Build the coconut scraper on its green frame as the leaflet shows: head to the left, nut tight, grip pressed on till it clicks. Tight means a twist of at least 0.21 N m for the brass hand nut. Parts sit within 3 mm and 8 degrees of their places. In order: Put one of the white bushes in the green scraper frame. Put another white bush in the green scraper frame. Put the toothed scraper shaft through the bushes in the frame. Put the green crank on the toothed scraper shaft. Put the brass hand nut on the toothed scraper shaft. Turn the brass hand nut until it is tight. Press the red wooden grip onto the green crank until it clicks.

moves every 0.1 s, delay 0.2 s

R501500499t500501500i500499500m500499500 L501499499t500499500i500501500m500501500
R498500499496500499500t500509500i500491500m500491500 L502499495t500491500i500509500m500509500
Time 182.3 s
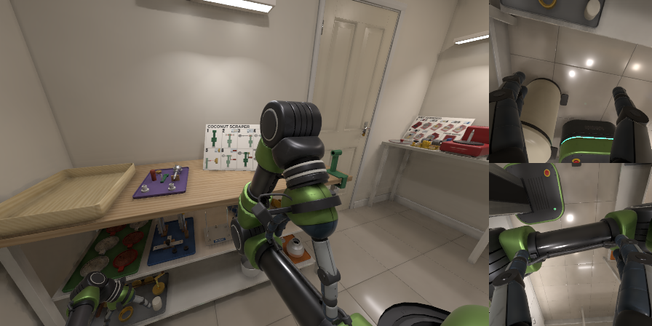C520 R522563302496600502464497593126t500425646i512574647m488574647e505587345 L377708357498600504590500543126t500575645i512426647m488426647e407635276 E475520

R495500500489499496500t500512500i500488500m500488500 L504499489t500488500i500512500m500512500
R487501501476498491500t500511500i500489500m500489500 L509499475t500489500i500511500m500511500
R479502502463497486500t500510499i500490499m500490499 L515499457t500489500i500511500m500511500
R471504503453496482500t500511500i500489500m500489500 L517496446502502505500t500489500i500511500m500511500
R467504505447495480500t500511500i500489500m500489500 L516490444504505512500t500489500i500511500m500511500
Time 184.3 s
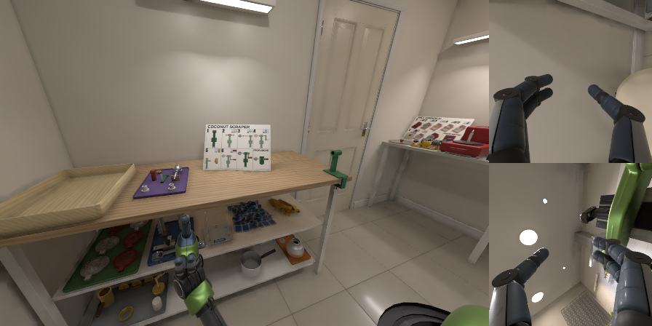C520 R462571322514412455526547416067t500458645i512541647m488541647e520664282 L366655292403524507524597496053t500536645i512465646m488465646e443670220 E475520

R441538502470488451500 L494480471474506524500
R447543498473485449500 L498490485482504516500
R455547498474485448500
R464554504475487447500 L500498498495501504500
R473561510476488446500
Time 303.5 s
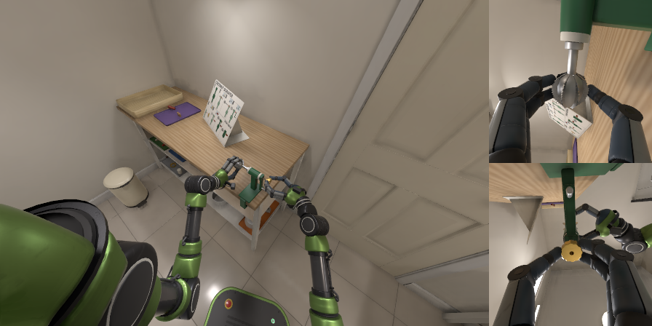C546 R527640359421503562438505421021t500481645i512520646m488518646e557660227 L492641384563499578500600501043t500531644i512470646m488471646e451660263 E516546

hold
L502499497500501499500
hold
hold
hold
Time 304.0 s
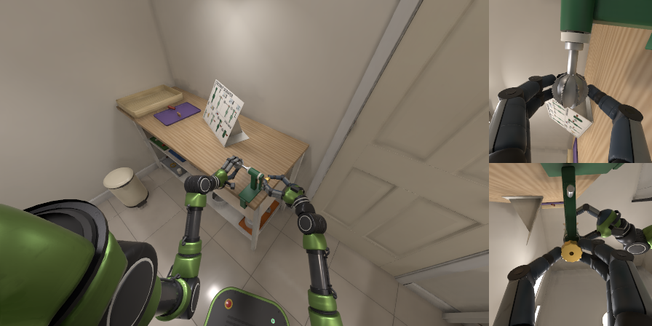C546 R526640360421503562438504421021t500481645i512520646m488518645e557660227 L491641385563499578500600501043t500531644i512470646m488471646e451660263 E516546

R500499498
R503499495
R506499493
R508499492
R507499493
hold
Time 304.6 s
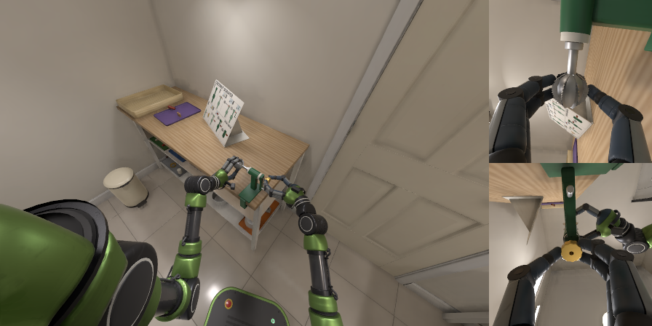C546 R527640358421503562438504421021t500480645i512519646m488518646e557660226 L492641384563499577501600501043t500531644i512470646m488471646e451660262 E516546

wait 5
R501499498
hold
hold
hold
R499500500501500502500
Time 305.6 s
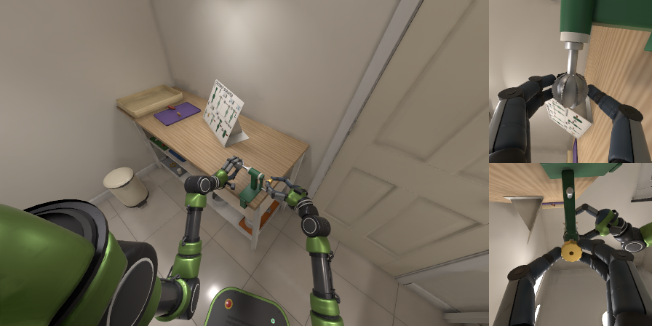C546 R529640357421503562438504421021t500480645i512519646m488518646e557660225 L492641384563499577501600501043t500531644i512470646m488471646e451660262 E516546

R497500501502500503500
R495501503502500503500
R493500504
R493499504
R494499504
R496499502
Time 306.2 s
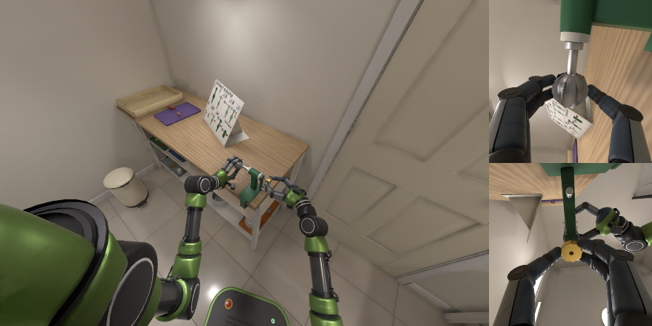C546 R527640359421500562438504421021t500480645i512519646m488518646e557660226 L492641384563499577501600501043t500531644i512470646m488471646e451660262 E516546

hold
hold
hold
R499499500
R498499501
R496499502
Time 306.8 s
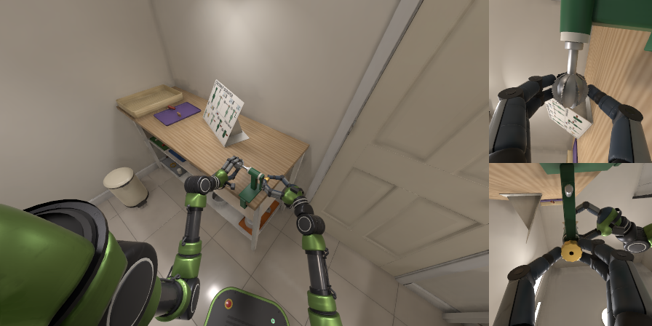C546 R525640360421499562438504421021t500480645i512519646m488518646e557660227 L492641384563499577501600501043t500531644i512470646m488471646e451660262 E516546

R496499502498500502500
R497499501489499509500
R499499500477499519500
R500499500464500529500
R500500500453500537500
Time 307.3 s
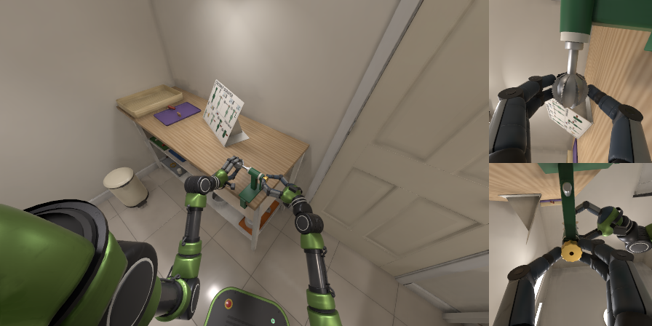C546 R524640361421499561439497421021t500480645i512519646m488518646e557660228 L492641384563499577500600501043t500531644i512470646m488471646e451660262 E516546

R500500500447501541500
R500500500444500543500
R499500499444500543500
R499500499444499544500
R499499499444499544500
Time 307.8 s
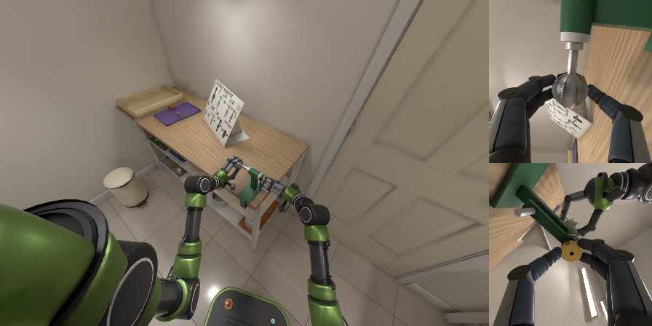C546 R524640361422498562461424449021t500481645i512519646m488518646e558659238 L492641384563499577500600501043t500531644i512470646m488471646e451660262 E516546

R499499498444498544500
R499498498444498544500
R499499498444498544500
R499498498444498544500
R499498498444498544500
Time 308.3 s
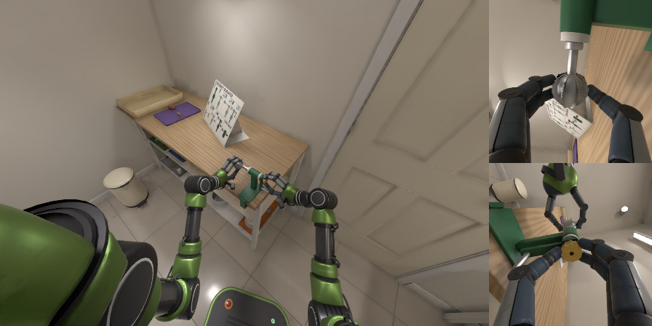C546 R524641361422499563519404522021t500480645i512519646m488518646e560657250 L492641384563499577500600501043t500531644i512470646m488471646e451660262 E516546

R499498498445499544500
R499498498445499544500
R499498498445499545500
R499498499445499545500
R499498499444499545500
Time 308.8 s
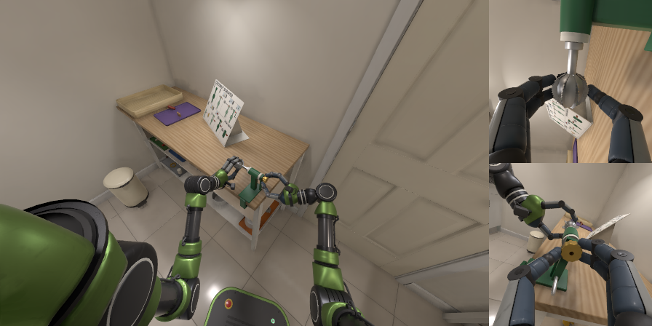C546 R524641360422501563560470574021t500480645i512519646m488518646e562655255 L492641384563499577500600501043t500531644i512470646m488471646e451660262 E516546

R500498499444499545500
R500497499444499546500
R500497499445500546500
R500498499445500546500
R500498500445500545500
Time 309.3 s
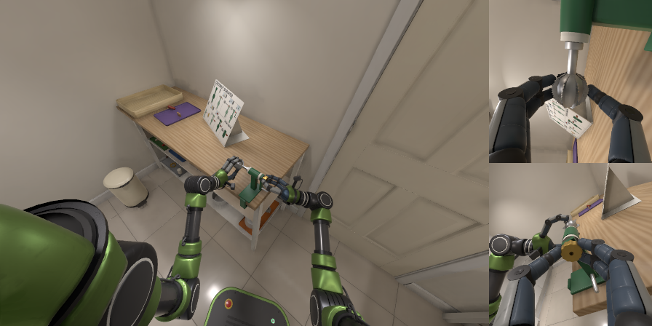C546 R523640360421501562548564560021t500480645i512519646m488518646e561657250 L492641384563499577500600501043t500531644i512470646m488471646e451660262 E516546

R500498500445500545500
R500498500444500545500
R500498500444500545500
R500499500445501544500
R500499500451501540500
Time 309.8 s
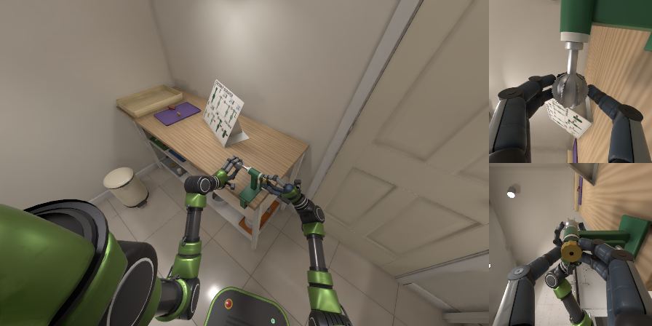C546 R524640361421501561494599491021t500480645i512519646m488518646e558659237 L492641384563499577500600501043t500531644i512470646m488471646e451660262 E516546

R500499499458501534500 Lt500476493i500521494m500521493
R500498499472501523500
hold
hold
hold
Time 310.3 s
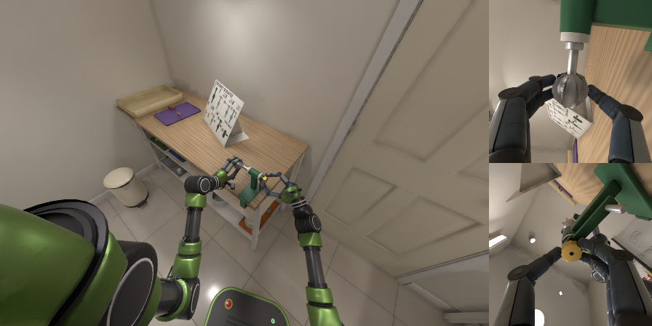C546 R524640361421500561454565439021t500480645i512519646m488518646e557660230 L492641384563499577500600501043t500531645i512471646m488472646e451660262 E516546

R500499499
hold
Rt500511496i500490497m500491497
R501498499501501500500t500501500i500499500m500499500
R501498498502501499500t500499500i500501500m500501500
R501498498503501498500t500497500i500502500m500502500
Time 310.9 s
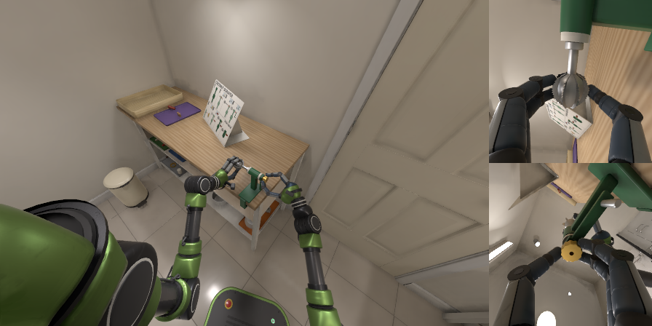C546 R524640361421500561452562438022t500480645i512520646m488518646e557660229 L492641384563499577501600501043t500531645i512471646m488472646e451660262 E516546

R500499498509500493500t500496500i500503500m500503500
R500499498519500485500t500496500i500503500m500504500
R500499499532500475500i500503500
R500499498544500466500
R501499499551501461500t500499500i500501500
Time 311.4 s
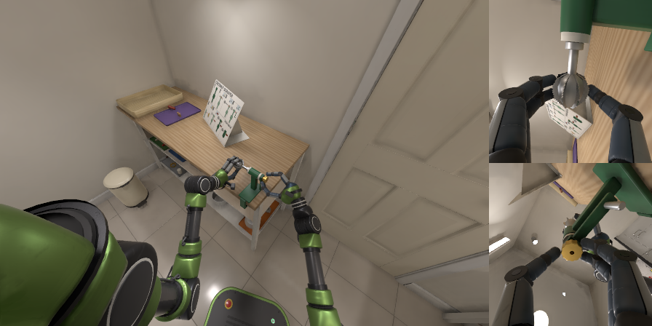C546 R524640360421500562459574447032t500475645i512524646m488523646e557660231 L492641384564499577501600501043t500531645i512471646m488472646e451660262 E516546

R501499498555501458500t500499500m500501500
R501499498556500457500t500499500m500501500
R500500498557500456500m500501500
R500500498557499455500m500501500
R500501498556499455500
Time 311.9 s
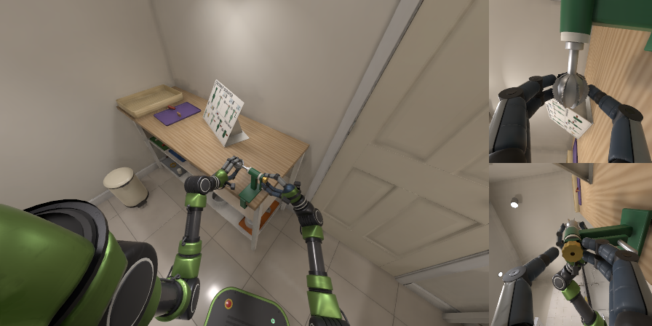C546 R524640360422500563510599513035t500474645i512526646m488525646e559658243 L492641384564499577501600501043t500531645i512471646m488472646e451660262 E516546

R501501498556499455500
R500501498556499455500
R501501499556500455500
R501500499555500455500
R501500499555500455500
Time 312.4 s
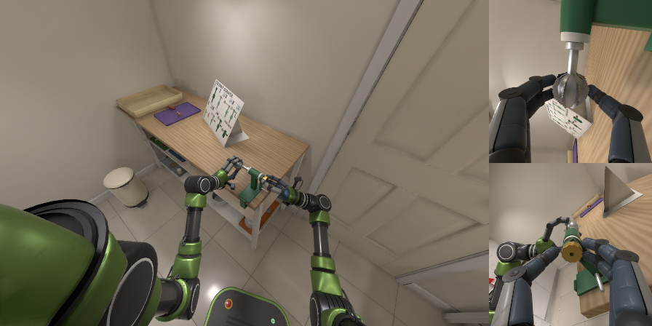C546 R523640360422499562557538573035t500473645i512526646m488526646e562656253 L492641384564499577501600501043t500531645i512471646m488472646e451660262 E516546

R501499499555500455500
R501500499556500455500
R501500499556500455500
R501500499556500455500
R501499500556500455500
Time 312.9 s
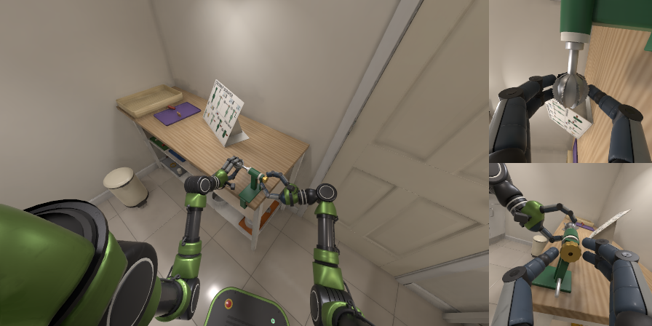C546 R524641360422499562552443564035t500473645i512526646m488526646e562655254 L492641384564499577501600501043t500531645i512471646m488472646e451660262 E516546

R501499500555501455500
R501499499555501455500
R502499499556501455500
R501498498556501455500
R501498499557501455500
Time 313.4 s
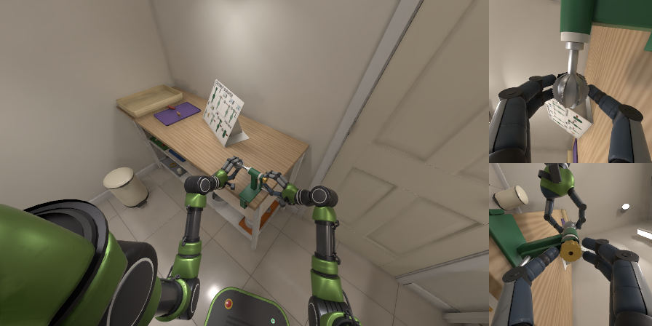C546 R524641361421499561499400497035t500473645i512526646m488526646e559658245 L492641384564499577501600501043t500531645i512471646m488472646e451660262 E516546

R501498498557501455500
R501498498553501458500
R501499498547502463500
R501499498536502473500
R501500498522501484500
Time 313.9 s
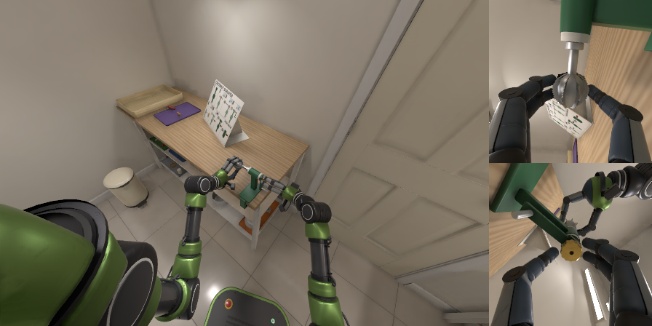C546 R524640361421501561448448432035t500473645i512526646m488526646e557660232 L492641384564499577501600501043t500531645i512471646m488472646e451660262 E516546

hold
hold
hold
hold
Rt500504500i500496500m500496500
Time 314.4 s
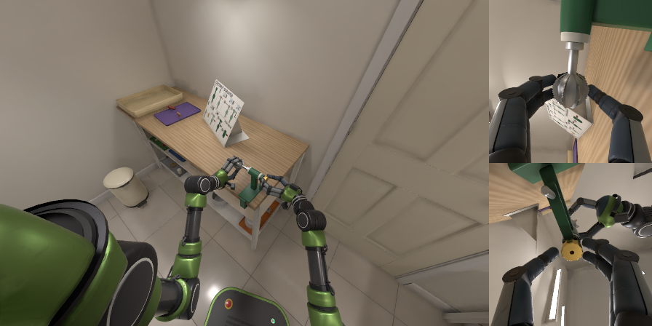C546 R524640361421500562440477423035t500473645i512526646m488526646e557660229 L492641384564499577501600501043t500531645i512471646m488472646e451660262 E516546

Rt500505500i500495500
R500500499499500501500m500496500
R500500499498500501500t500505500i500495500m500496500
R500500499497500502500t500505500i500501500m500496500
R500499499494500505500t500499500m500496500
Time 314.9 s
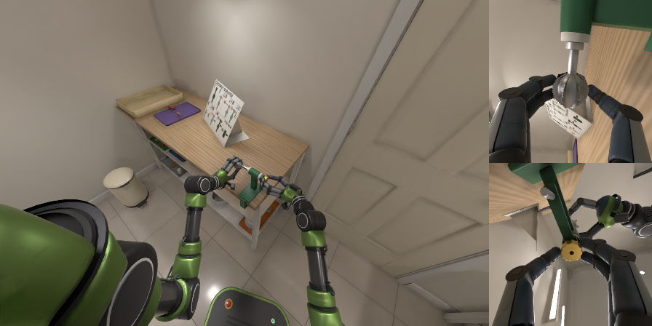C546 R524640361421500562440476424026t500478646i512522647m488521646e557660229 L492641384564499577501600501043t500531645i512471646m488472646e451660262 E516546

R500499499485500512500t500504499i500496499m500498500
R500499499475500520500t500512495i500488496m500491497
R500500499462500530500t500514495m500491497
R501500498453500537500t500515494i500488496m500489496
R501500498447500542500t500515494i500487496m500488496
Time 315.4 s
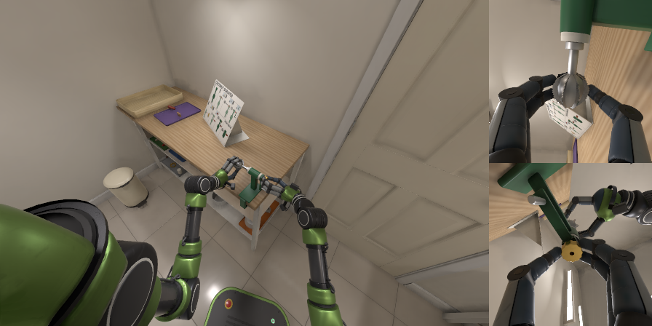C546 R524640361421500562448448433023t500480645i512521646m488520646e557660233 L492641384564499577500600501043t500531645i512471646m488472646e451660262 E516546

R500500498445500543500t500516494i500486496m500487496
R500499497444499543500t500518493i500484495m500486495
R500499497444499544500t500520491i500483494m500484494
R500499497444498544500t500521491i500482494m500483494
R500499497444498544500
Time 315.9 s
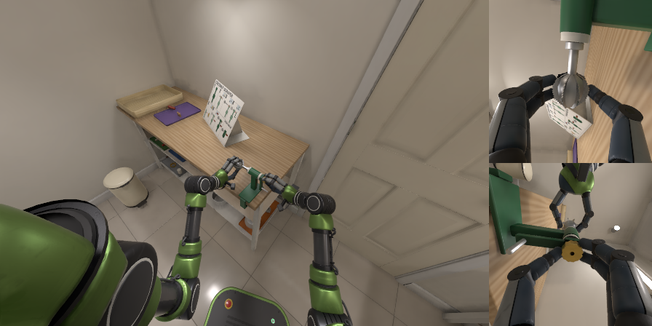C546 R524641361422499563497400495022t500481645i512520646m488519646e559658245 L492641384564499577501600501043t500531645i512471646m488472646e451660262 E516546

R501498497444498544500
R501498497444498544500
R501498498444499545500
R501498497444499545500
R501498498444499545500
